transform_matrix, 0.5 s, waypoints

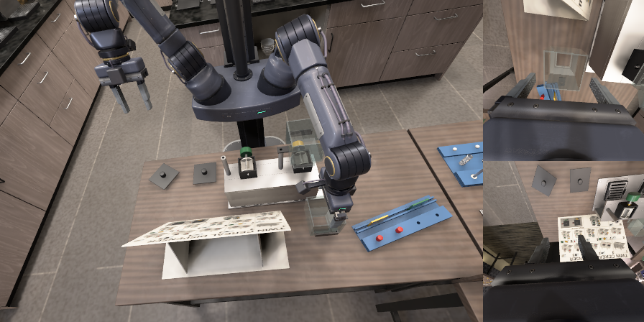R 377 -298 402, 34 0 -94, 0 100 0, 56. L 636 202 179, 0 0 -100, -100 -2 0, 108. Base. Camera 896 22 832, -56 -7 -83, 6 99 -13
right matrix: -0.939 -0.001 0.344 0.377 -0.001 1.000 0.001 -0.298 -0.344 0.001 -0.939 0.402; gripper: 0.056
left matrix: 0.018 -1.000 -0.003 0.636 -1.000 -0.018 0.002 0.202 -0.002 0.003 -1.000 0.179; gripper: 0.108
base: 0.000 0.000 0.000

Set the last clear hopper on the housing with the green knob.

right matrix: -0.939 -0.001 0.344 0.378 -0.001 1.000 0.001 -0.298 -0.344 0.001 -0.939 0.402
left matrix: 0.000 -1.000 0.004 0.635 -1.000 0.000 -0.002 0.203 0.002 -0.004 -1.000 0.123
